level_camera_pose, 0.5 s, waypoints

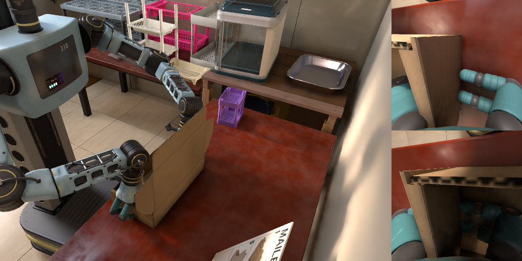R -188 747 529, -14 97 -21, 51 25 82, 4, tips 19 -10 105, 19 10 106, -19 9 106, -19 -10 106. L -36 746 777, -14 96 -25, 50 29 82, 7, tips 19 11 106, 19 -12 108, -19 -12 107, -19 9 104. Base. Camera 1352, 1 61 79, 100 -2 0
R453687382486597479551525582004t500500500i500500500m500500500r500500500 L491687444486596475550529582007t500500500i500500500m500500500r500500500 B500500500

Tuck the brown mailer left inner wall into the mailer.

R454686381487597479550524583000t500511486i500489498m500490498r500517470 L492685444486596477550527583000t500490492i500519482m500519483r500485488
